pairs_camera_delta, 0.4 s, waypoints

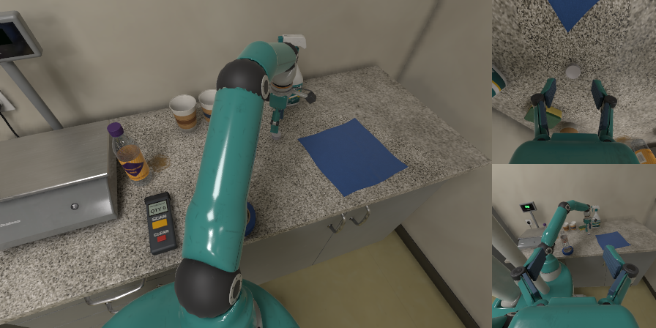R 273 205 96, -37 -65 67, 93 -20 32, 96. L 105 -140 860, 1 62 78, -31 75 -59, 62. Camera 659, 0 -62 -78

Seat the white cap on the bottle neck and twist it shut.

R: position x=+0 y=+0 z=+0 rotation rx=+0.0 ry=+0.0 rz=-0.1 | L: position x=+2 y=+19 z=+29 rotation rx=+0.5 ry=-0.3 rz=+0.3
